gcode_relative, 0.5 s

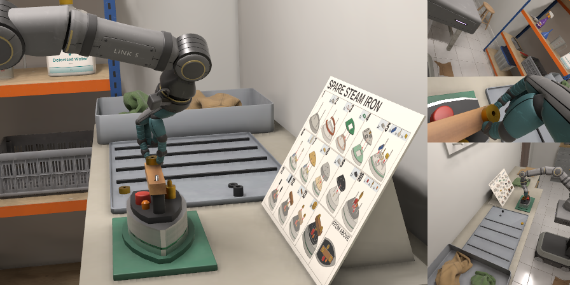R 508 44 151, 0 0 -100, -57 82 0, 13, tips 13 21 104, 12 56 106, 6 36 62. Base. Camera 453 -1154 467, 14 96 -24, 99 -15 -4

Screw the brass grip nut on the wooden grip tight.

G91 G1 X0.7 Y0.4 Z-0.5 A0.0 B0.0 C-1.8 S0.0
M100 (thumb) 1.0 11.2 -3.0
M100 (index) 1.8 -11.9 -3.3
M100 (middle) 0.1 -0.5 -4.2
